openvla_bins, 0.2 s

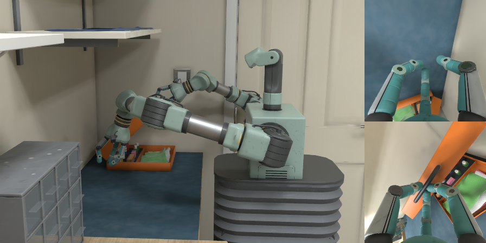R -120 -89 2116, -89 41 18, 44 88 16, 8, tips 0 -14 146, 8 8 145, -7 8 145. L -275 148 1715, -34 91 22, -85 -20 -48, 23, tips 0 35 147, 10 -6 146, -10 -6 147. Base. Camera 643, 0 -98 -21

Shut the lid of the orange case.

138 138 130 127 127 127 0 128 128 128 128 128 128 128 128 128 128 128 128 128 128 128 41 128 128 128 128 128 128 128 128 128 128 128 128
